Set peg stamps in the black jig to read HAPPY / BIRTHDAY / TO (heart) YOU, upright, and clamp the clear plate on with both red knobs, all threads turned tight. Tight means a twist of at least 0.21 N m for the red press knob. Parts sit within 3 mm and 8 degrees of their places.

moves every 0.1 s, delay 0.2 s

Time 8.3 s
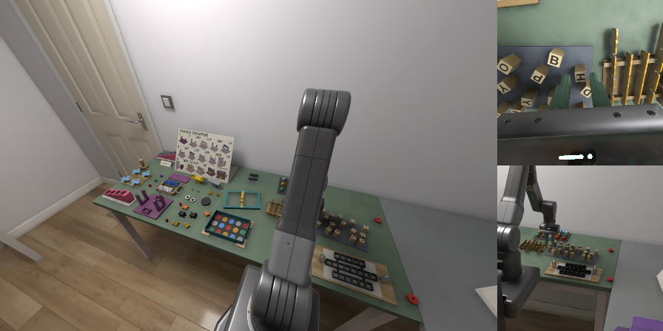C538 R570675374500600500406500533027e542534343

hold
R500502500
R499506500
R499511500
R500513499
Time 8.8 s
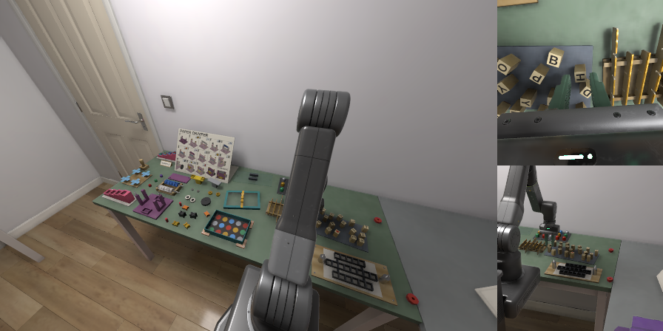C538 R570676375500600500406500533027e542534343

R500511499
R500506499501500500473
hold
hold
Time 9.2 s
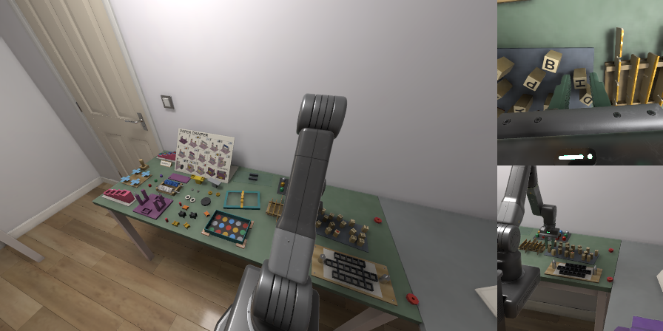C538 R570681375500600500406500533027e543538347

hold
R499498499
R499490499
R500480499
